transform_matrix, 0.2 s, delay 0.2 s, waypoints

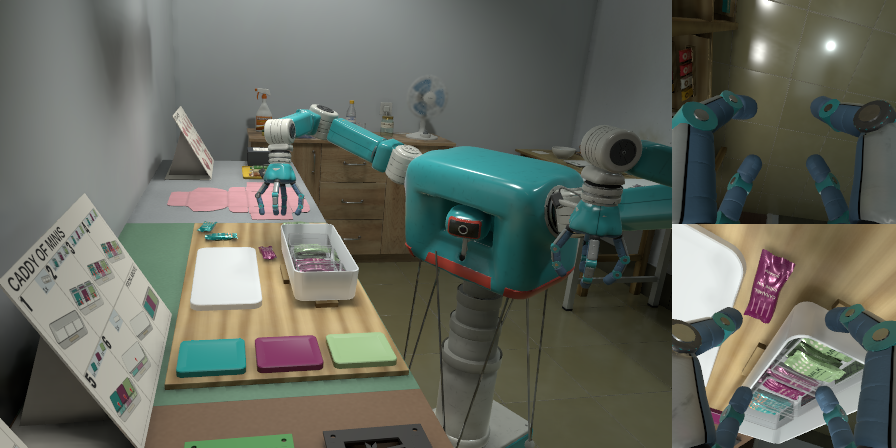R 452 -344 911, 14 26 -96, -73 68 8, 81, tips 0 -48 123, 47 0 123, 0 47 123, -47 0 123. L 335 443 990, 0 0 -100, -85 -52 0, 57, tips 0 35 123, 35 0 123, 0 -35 123, -35 0 123. Base. Camera 1209 865 1323, -59 -75 -30, -80 60 5
right matrix: -0.672 -0.728 0.136 0.452 -0.685 0.681 0.258 -0.344 -0.281 0.080 -0.956 0.911; gripper: 0.081; thumb: 0.000 -0.048 0.123; index: 0.047 0.000 0.123; middle: 0.000 0.047 0.123; ring: -0.047 0.000 0.123
left matrix: 0.522 -0.853 -0.005 0.335 -0.853 -0.522 -0.001 0.443 -0.002 0.004 -1.000 0.990; gripper: 0.057; thumb: 0.000 0.035 0.123; index: 0.035 0.000 0.123; middle: 0.000 -0.035 0.123; ring: -0.035 0.000 0.123
base: 0.000 0.000 0.000

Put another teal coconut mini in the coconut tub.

right matrix: -0.987 -0.133 0.090 0.474 -0.117 0.979 0.168 -0.393 -0.110 0.155 -0.982 0.911; gripper: 0.082; index: 0.048 0.000 0.123
left matrix: 0.518 -0.855 -0.001 0.335 -0.855 -0.518 0.003 0.443 -0.003 -0.001 -1.000 0.990; thumb: 0.000 0.034 0.123; middle: 0.000 -0.035 0.124
